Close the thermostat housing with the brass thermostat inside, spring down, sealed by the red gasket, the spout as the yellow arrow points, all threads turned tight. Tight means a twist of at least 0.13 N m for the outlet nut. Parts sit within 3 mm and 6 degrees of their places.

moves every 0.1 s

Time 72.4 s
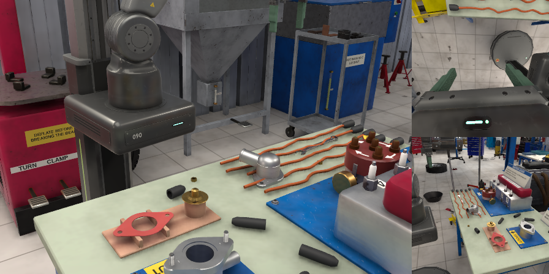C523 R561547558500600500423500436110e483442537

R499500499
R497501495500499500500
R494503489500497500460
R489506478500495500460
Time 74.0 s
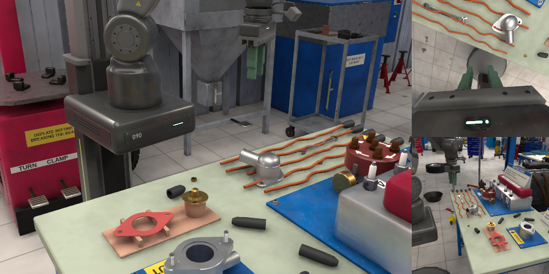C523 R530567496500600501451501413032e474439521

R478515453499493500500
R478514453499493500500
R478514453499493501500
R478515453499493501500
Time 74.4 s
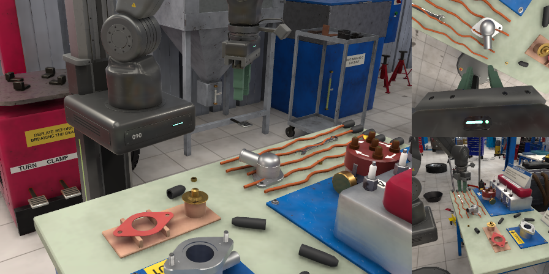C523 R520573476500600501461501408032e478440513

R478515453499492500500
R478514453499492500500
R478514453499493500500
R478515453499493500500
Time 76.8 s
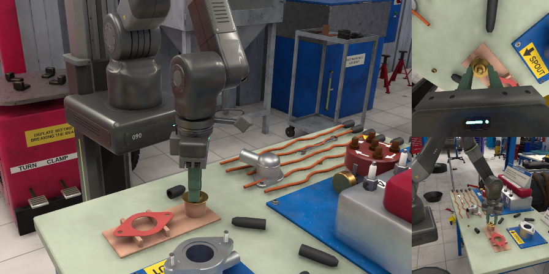C523 R495604424500600500492500400032e490462464

hold
hold
hold
hold
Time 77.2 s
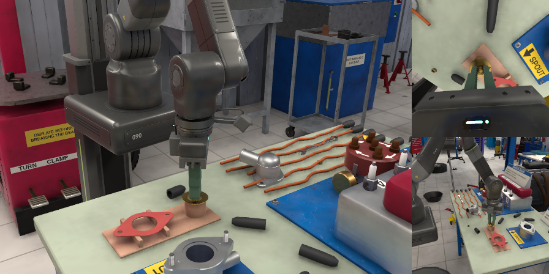C523 R496604424500600500492500400013e490462464

hold
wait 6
R500493501
R500485501
R499474501500499500500
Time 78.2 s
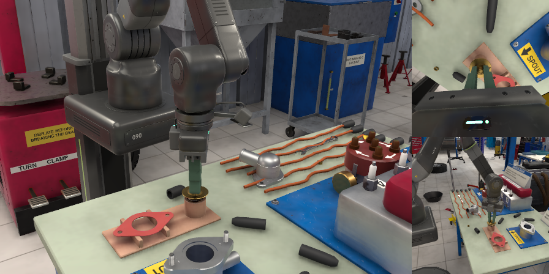C523 R496601424500600500492500400013e489460466

R500466496500497500500
R501466482500494500500
R501471468500493500500
R501476459500493500500
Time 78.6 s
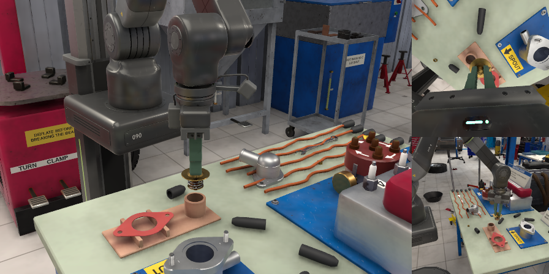C523 R496586414501600500501500400013e484455471

R502480455500493500500
R502484453499493500500
R503486453499493500500
R502489453500493500500
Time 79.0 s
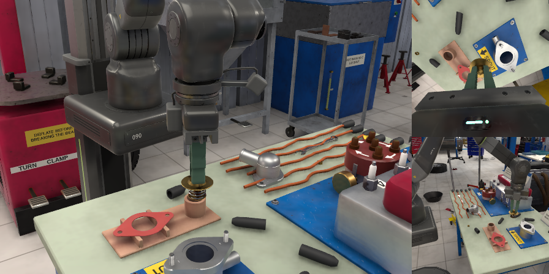C523 R497579393500600500512500401013e483460463

R502494453500493500500
R502505457499493500500
R502515466499493500500
R501517481499494500500
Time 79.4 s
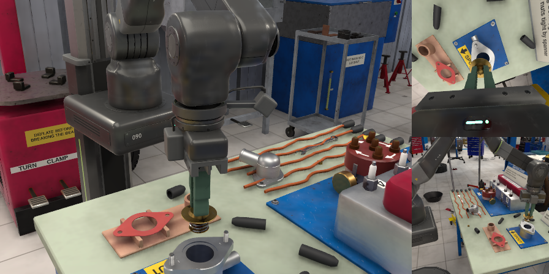C523 R497583375500600501523501403013e484470451

R500514494499496500500
R500507500499498500500
hold
hold
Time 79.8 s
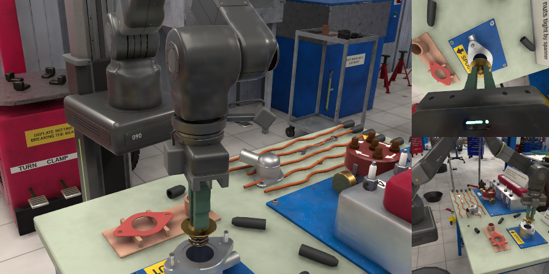C523 R497586374500600500526500403013e485473449

R501506502
R501514502
R501522502
R501524501
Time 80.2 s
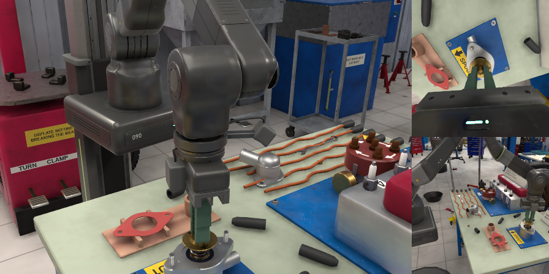C523 R497593375500600500526500403013e486476446

R500519501
R500511501
R499504502
hold
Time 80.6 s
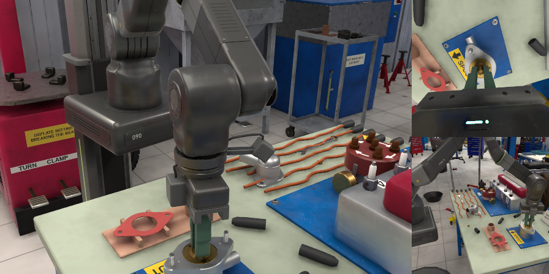C523 R497598375500600500526500403013e487479444

R500500501
hold
R500500501500500500513
hold
hold
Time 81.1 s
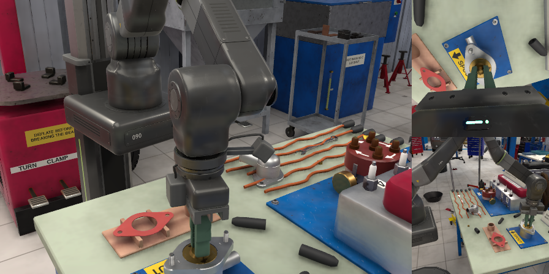C523 R497598374500600500526500403013e487479444

hold
hold
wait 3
R500493501
R499486502500499500500
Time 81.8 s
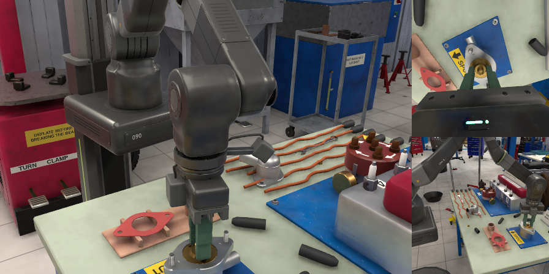C523 R497598374500600500526500403026e487478444

R495479508500498500500
R489477517500496500540
R480483528500494500540
R474493536500493500540
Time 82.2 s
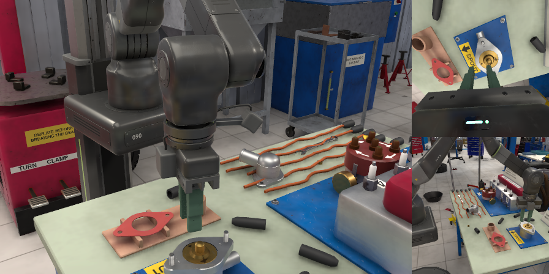C523 R492589381500600500531500405026e483470451

R471500539500492500540
R471505540500492500540
R471510540500492500535
R473515538500492500500
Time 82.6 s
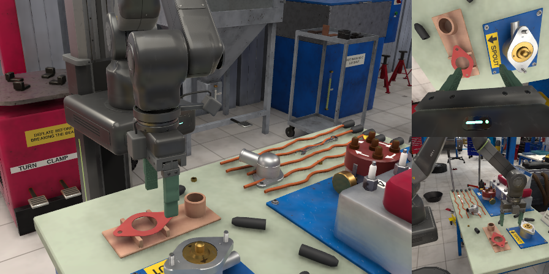C523 R480591399500600500543500410089e477462458

R478522531500492500500
R484528523500493501500
R491524513501494501500
R496516505500495500500
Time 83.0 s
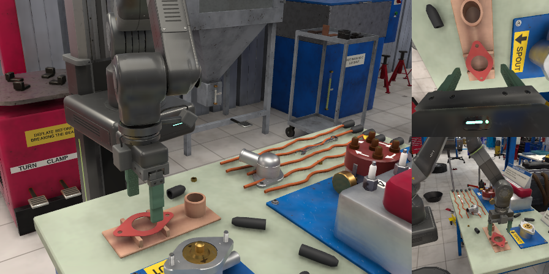C523 R473601409500600500551500414089e476464455

R499508502
R500502502500499500500
hold
hold
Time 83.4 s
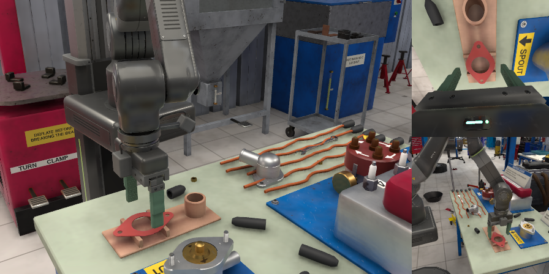C523 R473604409500600500555500416089e476465454

hold
R499507501
R499515501
R500516501
R500512501
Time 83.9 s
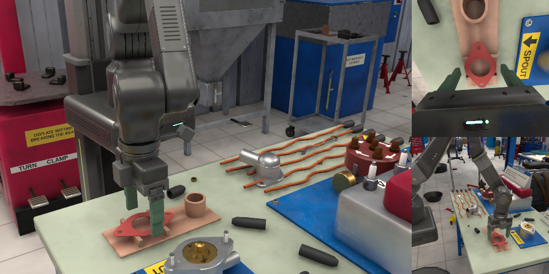C523 R473609409500600500555500416089e477468451

R500506501
hold
hold
R500499501500500500483
hold
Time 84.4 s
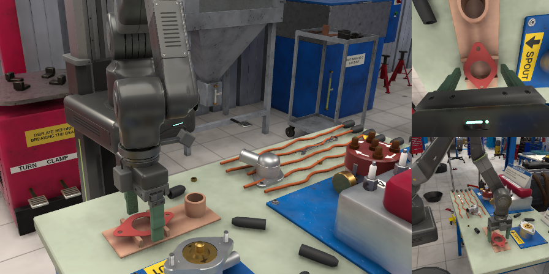C523 R473611409500600500555500416089e477469449

hold
hold
hold
hold
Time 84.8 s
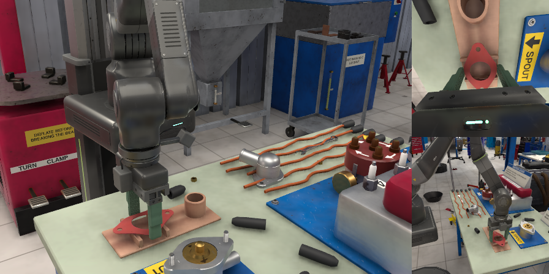C523 R473611409500600500555500416073e477469449

hold
hold
R500493502
R500486501
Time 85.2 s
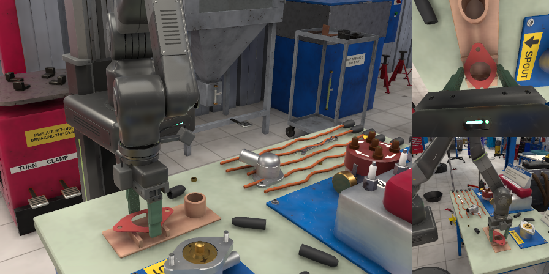C523 R473609409500600500555500416073e477469450

R502475499
R505466494
R512462485
R519466476
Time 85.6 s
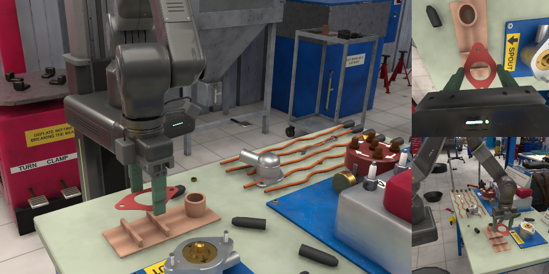C523 R476595404500600500555500416072e476462458

R524475468
R528484463
R529491461
R529495461
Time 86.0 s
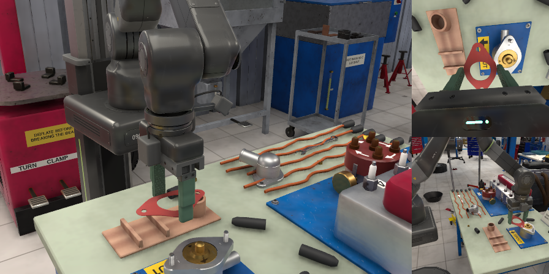C523 R488589387500600501555500416072e480465455

R528501464
R525506468
R516510479
R508511490
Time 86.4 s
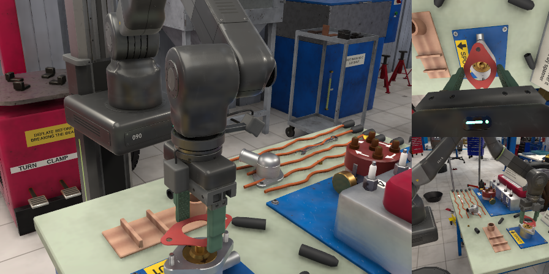C523 R497591375500600501555501416072e485475447

R503506498
hold
hold
hold
R500503501
